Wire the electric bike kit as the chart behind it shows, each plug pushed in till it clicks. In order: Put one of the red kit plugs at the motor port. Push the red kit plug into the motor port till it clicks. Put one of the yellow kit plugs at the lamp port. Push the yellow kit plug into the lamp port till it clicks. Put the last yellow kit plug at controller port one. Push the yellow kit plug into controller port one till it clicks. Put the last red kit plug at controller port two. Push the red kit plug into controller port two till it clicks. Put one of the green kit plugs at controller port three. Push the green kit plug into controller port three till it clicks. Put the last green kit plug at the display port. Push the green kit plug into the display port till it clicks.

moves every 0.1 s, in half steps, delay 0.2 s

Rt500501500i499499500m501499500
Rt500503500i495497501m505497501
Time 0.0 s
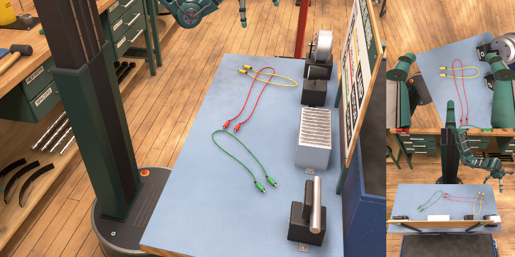C540 R548633582529594516546501411148t500416653i572542653m428542653e487614540

Rt500522506i483490505m517490505
Rt500525507i483490505m517490505
Rt500525505i483490504m517490504
Rt500529501i483490502m517490502
Rt500532496i483490501m517490501
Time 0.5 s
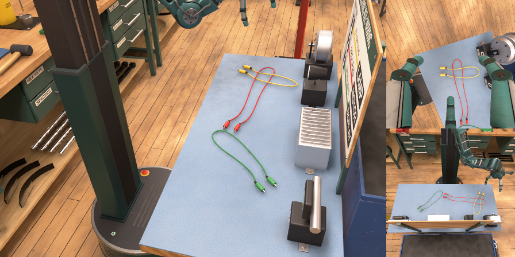C540 R548633582529594516546501411112t500438659i557533657m443533657e487614540

Rt500532493i483490499m517490499
Rt500530489i483490498m517490498
Rt500528486i484491497m516491497
Rt500526483i487492497m513492497
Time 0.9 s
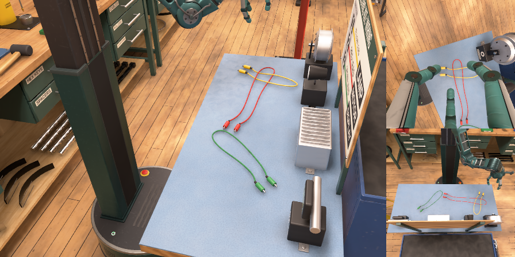C540 R548633582529594516546501411054t500478654i536521658m464521658e487614540

Rt500523480i491495496m509495496
Rt500519482i494497497m506497497
Rt500516484
R498508493497502500500t500513479
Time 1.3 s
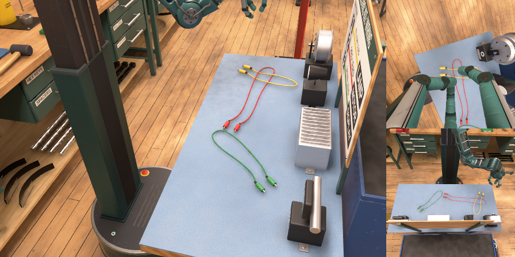C540 R548633582529594516546501411023t500512632i521512654m479512654e487614540

R491520481495508504500t500509487
R483536465491514506500t500504492
R477548453484518508500t500501495
R470556443481522509500
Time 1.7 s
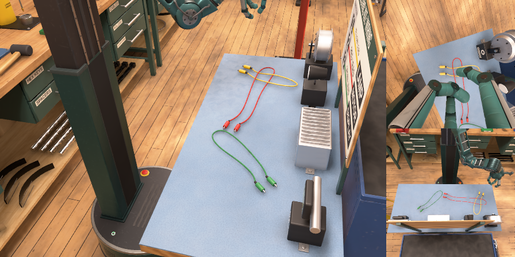C540 R547636580528595512543499409031t500528611i519511653m481511653e484616538

R466558438480524510500t500500496
R461556435480524510500t500500496
R458552435479524509500t500500496
R454550434479524509500
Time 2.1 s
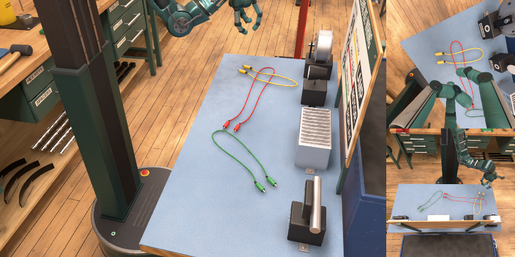C540 R540648567522598495528489405032t500528606i519511653m481511653e476622535

R451548435479526509500
R448544435479526509500t500500501
R447540434477524508500
R442536433477524508500t500501502
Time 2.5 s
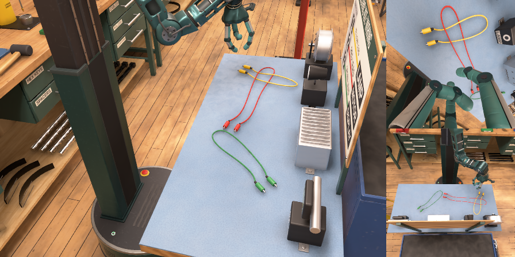C540 R530659552512596477511475404032t500528603i519511653m481511653e466626531

R441534435477524508500
R438530435477524508500t500501502
R434526437477524508500
R438520442478522506500
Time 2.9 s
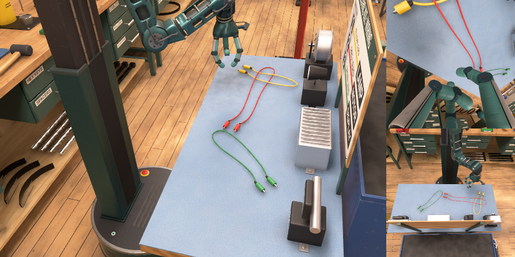C540 R517666537501592460496460408032t500529605i519511653m481511653e455630528

R447514451482520504500
R457510461485516504500
R465508470488512503500
R479504482493508502500
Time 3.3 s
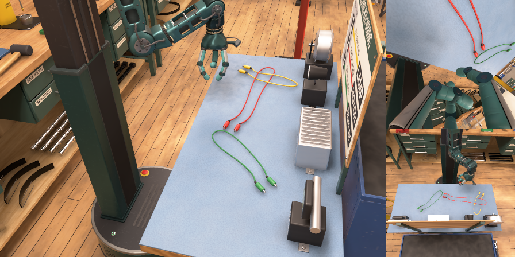C540 R504670525490585448484447417033t500530606i519511653m481511653e445631525

R490500493
R498500499
hold
hold
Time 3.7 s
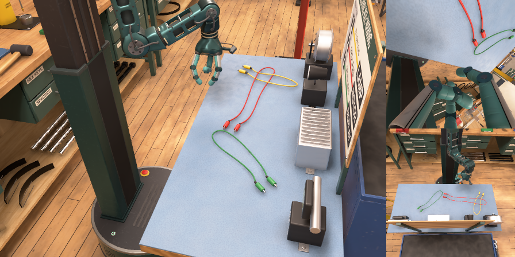C540 R500671521486582445480443420033t500530606i519511653m481511653e443631524

B503500495
B512500481
B523499463
R505502496499500502500 B533498447
B539498439
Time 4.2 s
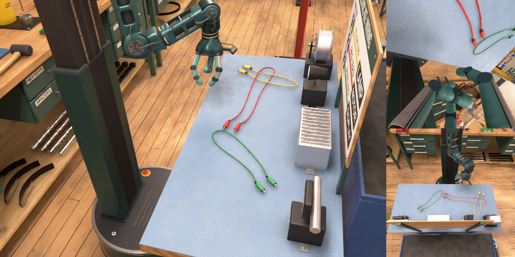C540 R502670518485582445477443421033t500530606i519511653m481511653e447631522

R506502495 B540498438
B537498442
B530499452
B520499468
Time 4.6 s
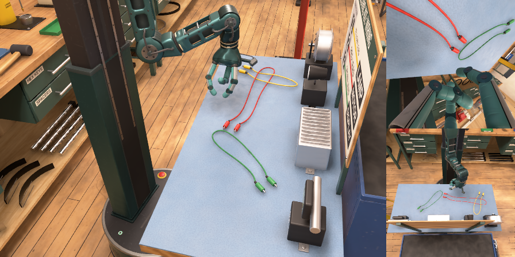C540 R517671494473582449463442427033t500530606i519511653m481511653e461631511

R495498504
R498498506
hold
hold
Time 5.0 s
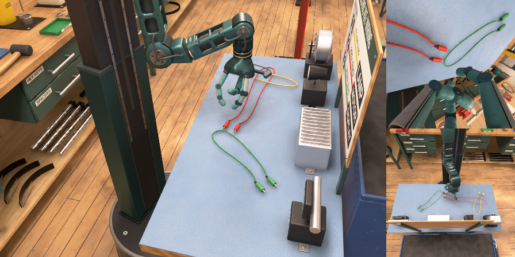C540 R519671487470582451459443429033t500530606i519511653m481511653e465631507

hold
hold
hold
hold
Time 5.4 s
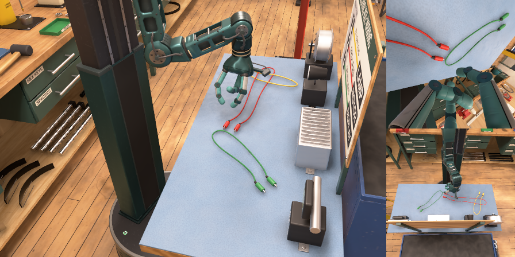C540 R519671488471582451459443429033t500530606i519511653m481511653e465631507

hold
hold
R499514502
R499530502500498500500
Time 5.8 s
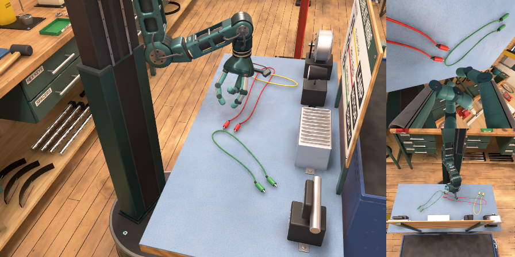C540 R519670488471582450459443429033t500530606i519511653m481511653e465631507

R496548502500496500500
R492558504500494500500
R492560507501494498500
R495556506
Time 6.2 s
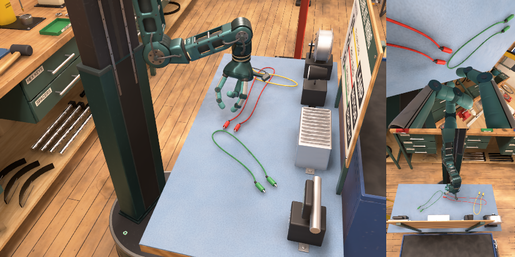C540 R518678488471582450460442429033t500530606i519511653m481511653e462631507

R498546503
R497536500
R500524500
R500512500
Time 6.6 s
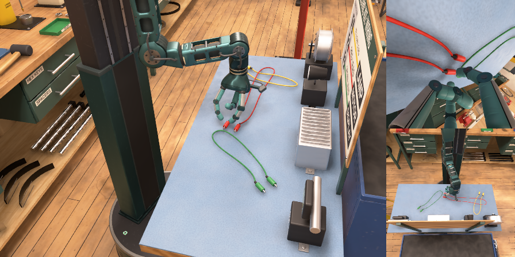C540 R518689489473582450461443428033t500530606i519511653m481511653e460631507

hold
hold
R500500500
hold
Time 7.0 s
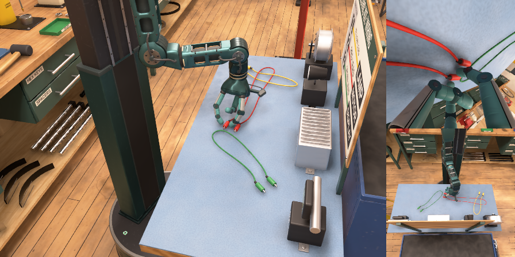C540 R517692489473582450461443428033t500530606i519511653m481511653e460631507

hold
R500502500
R501504498
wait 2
Rm501499499
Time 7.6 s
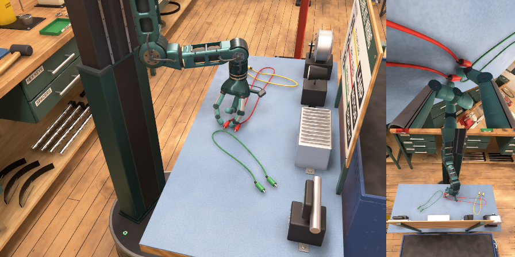C540 R517692489473582450461443428033t500530606i519511653m481511653e460631507

Ri500500499
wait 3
Ri500500501
Rm500500501
R500500500
R500500500m500500502
R500500500
hold
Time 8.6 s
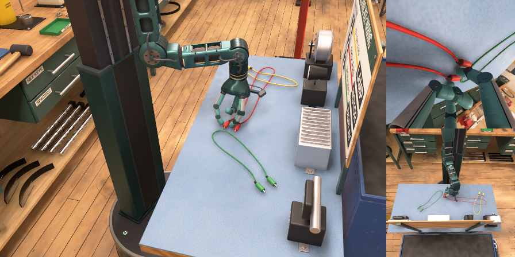C540 R518692489473582450461443428032t500530606i519511653m482511653e461631507

Rm499501500
Rm498501499
Rm498501498
Rm498501498
Rm500500499
Rm501500501
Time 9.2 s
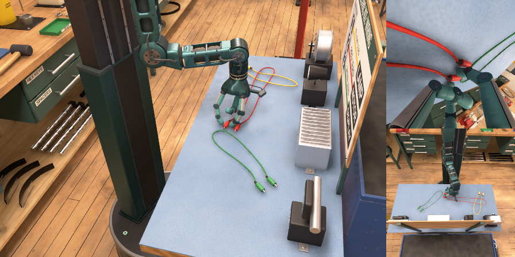C540 R518692489473582450461443428033t500530606i519511653m481511652e461631507

Ri502501500m507496501
Rm515492493
Ri490494498m510494495
Ri485491493m506496501
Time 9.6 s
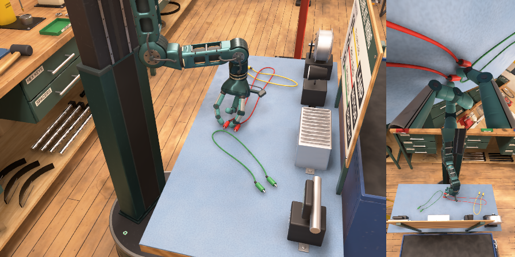C540 R518692489473582450461443428027t500530606i520511653m489506649e460631507

Ri485491492m513492491
Ri485492492m514492490
Ri486492491
hold
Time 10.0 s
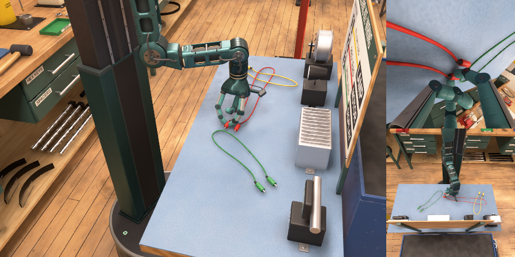C540 R518692489473582450461443428021t500530606i515508651m491505649e461631507

Rt500499498
Ri486492492
hold
hold
R500488500
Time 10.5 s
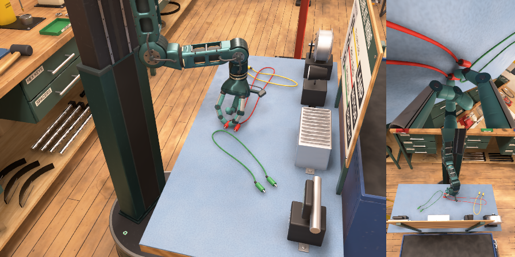C540 R518692489473582450461443428021t500529604i515508651m491505649e460631507

R502472501
R515456503
R532446506498496499500
R558448512498484499500
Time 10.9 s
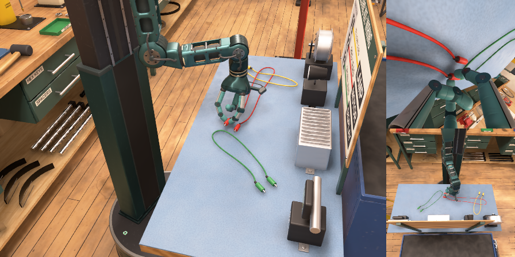C540 R519687489473582450461443428021t500529604i515508651m491505649e461631507

R577458519498470496500
R583468529499460494500
R577474537499456494500
R563480546499454494500
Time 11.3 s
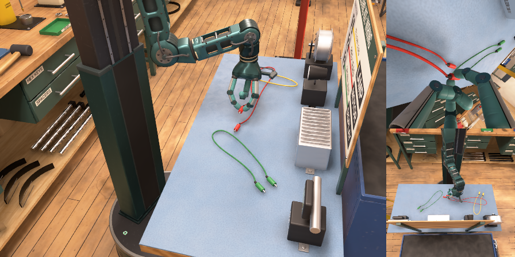C540 R534677493486582445474443422021t500529604i515508651m491505649e472630508

R549486555500454493500
R537492562501454491500
R528494563501454491500
R524496562503454492500
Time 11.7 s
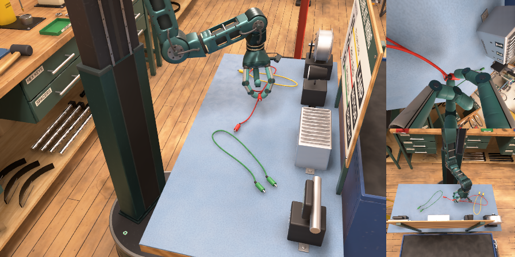C540 R546674505510582444499444417021t500529604i515508651m491505649e477630510

R524498562505454494500
R524500562505454494500
R525500560505454494500
R525500558504454495500
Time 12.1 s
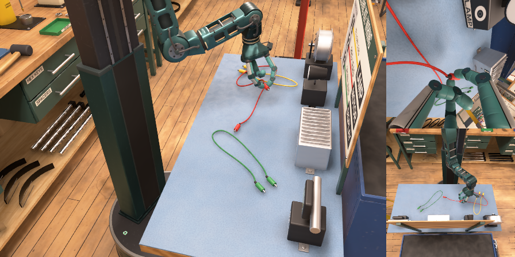C540 R552673519532582453525445420021t500528604i515508651m491505649e476630512

R526500559505452494500
R527500562506452495500
R528498563506454495500
R532498565505454496500
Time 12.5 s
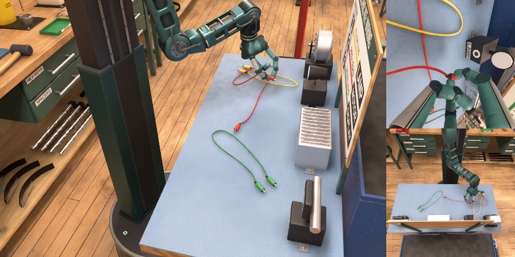C540 R558673532550582470549446432021t500529604i515508651m491505649e477629514

R533500566507454498500
R537500569507456498500
R535500570507460498500
R531500562506468499500
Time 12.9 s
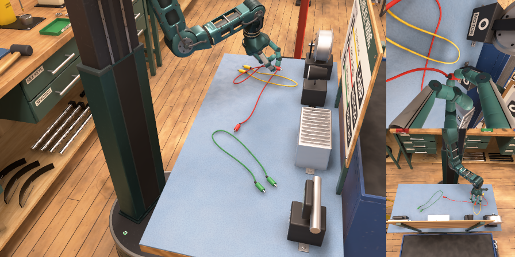C540 R565673547558581492568447450021t500529604i515508651m491505649e484627517

R527500552506476499500
R519498539503484500500
R511498525502490501500
R506498512
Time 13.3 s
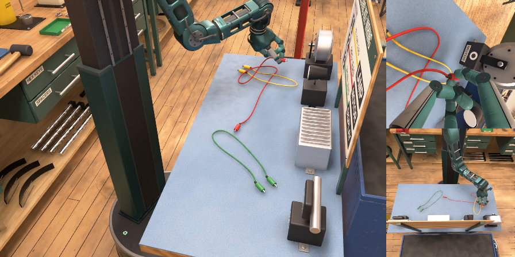C540 R571673559559581506576447462021t500529604i515508651m491505649e491624521

hold
R500500500501500498500
hold
hold
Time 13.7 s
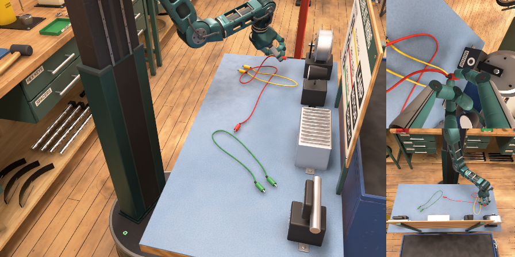C540 R572673561559581508577448463021t500529604i515508651m491505649e492624522

hold
R503504502
R508508506
R516512512
R524516515499500502500
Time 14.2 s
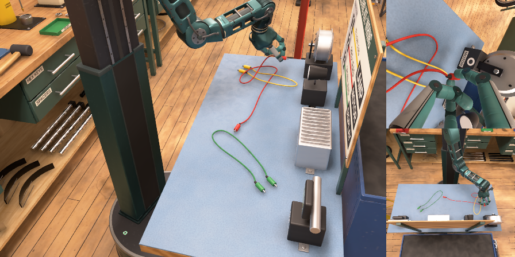C540 R572674562559580508577448463021t500528604i515508651m491505649e493623523

R530520520
R533522522502498501500
R533520522502498501500
R533518516
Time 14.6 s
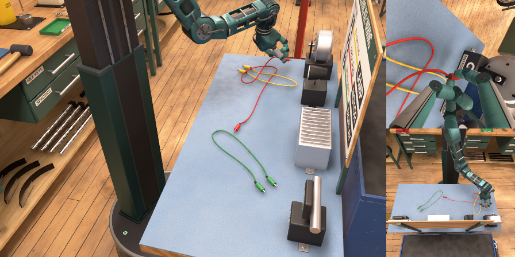C540 R578678565558581507577448463021t500529604i515508651m491505649e499619526

R529512508
R524506500
R518502499
R514500498
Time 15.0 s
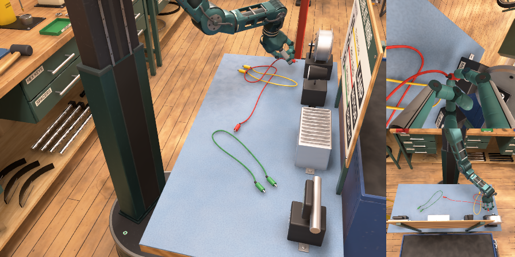C540 R585681568558581508577448463021t500529604i515508651m491505649e506614529

R514500495
R516500495
R516500495
R515498496
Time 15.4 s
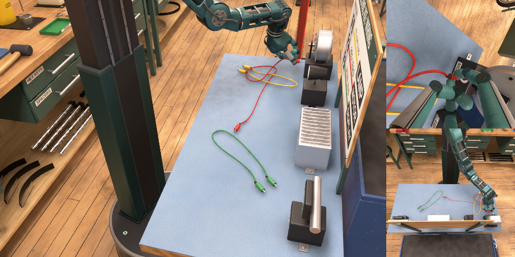C540 R588681567558581508577448463021t500529604i515508651m491505649e510612530

R514498495
R512498497
R514498495
R514500495
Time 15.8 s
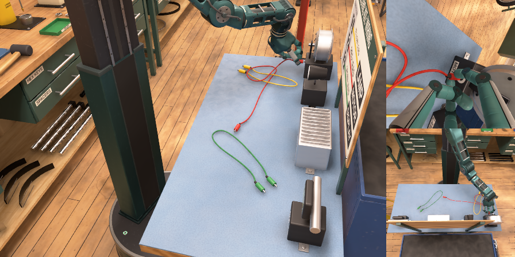C540 R591681567558581508578449463021t500529604i515508651m491505649e513610530

R516500495
R516500495
hold
hold
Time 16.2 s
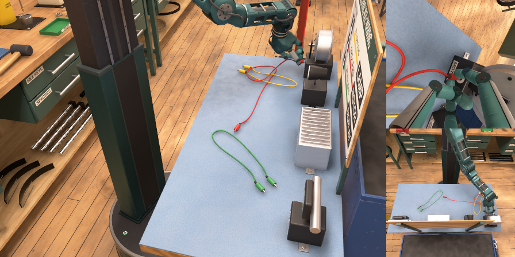C540 R591681567557582509578449464020t500528604i514508650m491505648e514608530

R510498497500502500500
R506498499
R504500498
hold
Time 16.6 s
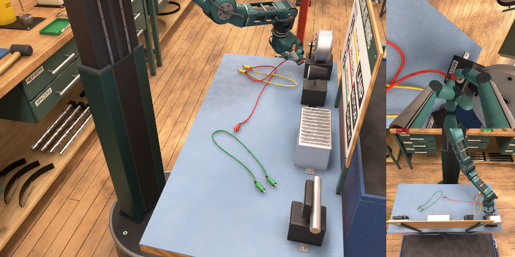C540 R591681567557582508578449463020t500529604i514508650m491505648e514608530

hold
hold
Rt500501502i504502499m497502498
Rt500501501i507504499m493504499
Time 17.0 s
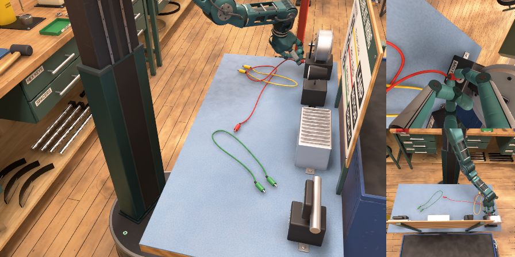C540 R591681567557582508578449463021t500529604i514508650m491505648e514609530

Rt500500499i507504499m493504499
Rt500499498i507504500m493504499
Ri501501502m493504503
Ri498499503m497502504
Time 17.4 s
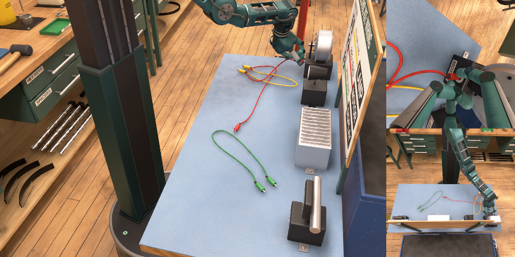C540 R592681566557582508578449463030t500529604i521512649m485508647e514608530

Ri496498502m500500503
Rt500501501i497498501m501500503
hold
Rt500501502
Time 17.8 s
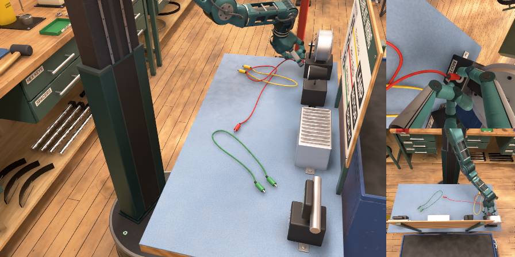C540 R592681566557582508578449463032t500528604i520511652m481511650e514608530

Rt500500502
hold
R499500502t500500501
R491500506500500497500
R481502509499502494500
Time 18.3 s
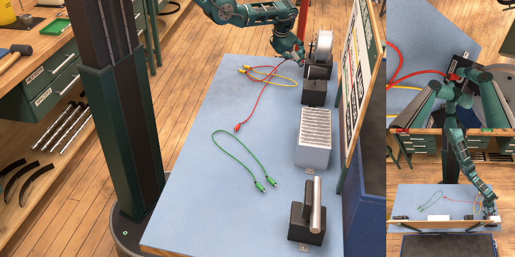C540 R592681566557582508578449463032t500529606i519511652m481511652e514608530

R476502510498502493500
R479500509498502493500
R488500506
hold
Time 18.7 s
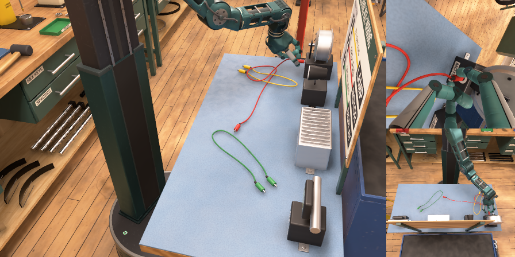C540 R588681568561579506575445463032t500529607i519511652m481511652e507613530

hold
hold
Ri493496501m507496501
Ri485491492m515491492
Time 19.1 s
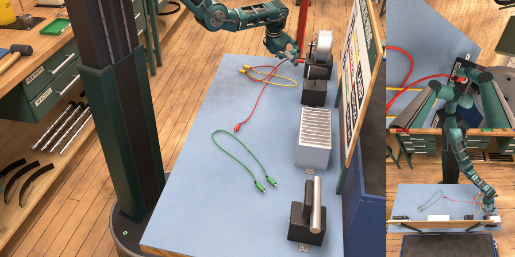C540 R587682569561579506575445463032t500530607i519511652m481511652e507614530

Ri485491492m515491492
Ri486492491m514492491
Ri486492491m514492491
hold
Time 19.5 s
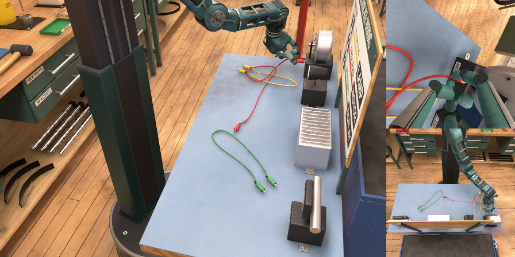C540 R588681568561579506575445463018t500530607i510506649m491505649e507614530

Rt500499498
Rt500499497
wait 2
R506502499
R514504498
R521500495
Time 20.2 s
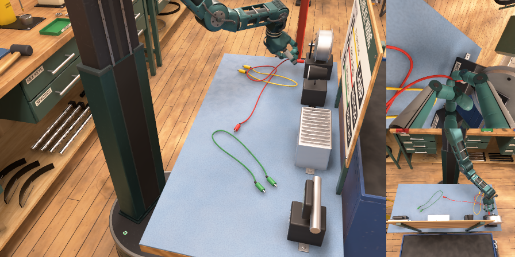C540 R588682568561579506575445463017t500529604i509505649m491505649e508613530

R525498493t500501502
R530496492t500501503
R533496492t500501502
R530496492t500500498
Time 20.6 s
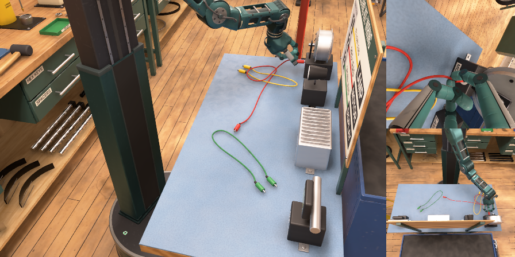C540 R588683568560579506575446463017t500529605i509505648m491505648e510611531

R530496492t500499497
R525496493501502496500
R518498496
R511498498
